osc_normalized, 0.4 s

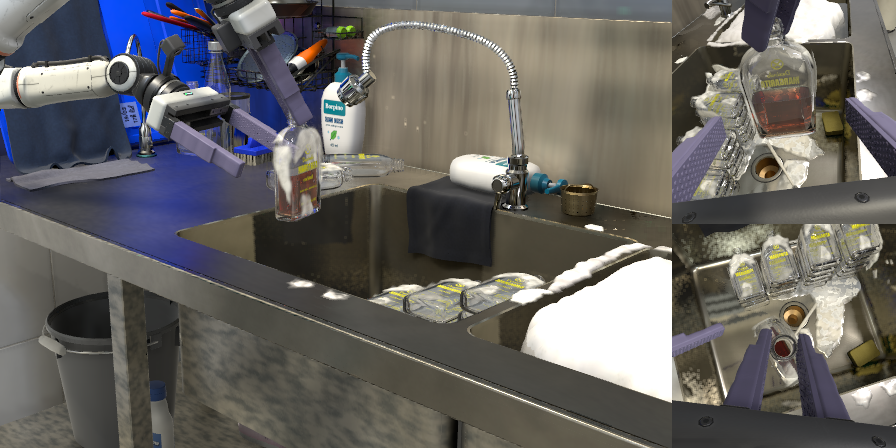R 551 -264 439, 43 -20 -88, -41 -91 0, 26. L 534 -207 369, 23 -88 -40, -97 -26 1, 122. Camera -326 -1219 646, 68 68 -27, 71 -71 0

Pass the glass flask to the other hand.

[0.003, -0.003, 0.000, 0.000, 0.000, 0.000, 1.00, 0.011, -0.028, -0.014, 0.000, 0.000, 0.000, -0.91]
